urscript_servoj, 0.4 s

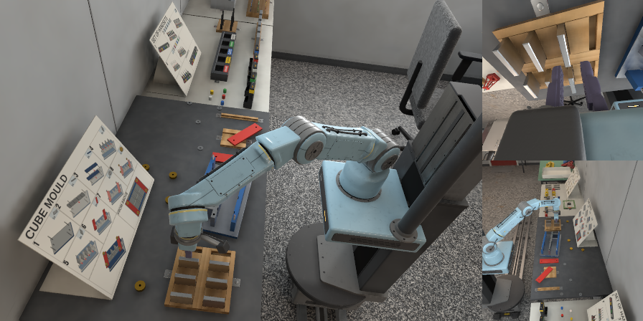R joints -34 58 7 52 -30 83 16, 608 406 99, 0 0 -100, 0 -100 0, 22. Torso joints 473. Base. Camera 511 857 928, -1 -70 -71, -99 -8 10
servoj([-0.5900, 1.0161, 0.1177, 0.9099, -0.5229, 1.4489, 0.2750])
rq_move(176)
set_torso([0.473])
set_base([0.000, 0.000, 0.0000])

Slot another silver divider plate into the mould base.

servoj([-0.5948, 1.0390, 0.1190, 0.9086, -0.5136, 1.4171, 0.2941])
